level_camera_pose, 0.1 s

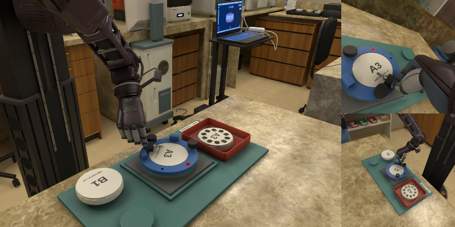R -64 359 550, 17 99 2, 9 0 -100, 0, tips 12 34 105, 14 42 105, 6 36 58, -8 34 51, -18 34 46. Base. Camera 427, 0 45 89, 100 0 0
R484590388517599502509500400000t500500500i500500500m500500500r500500500l500500500 B500500500

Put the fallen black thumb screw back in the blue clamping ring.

R484590387t500505498i501496498
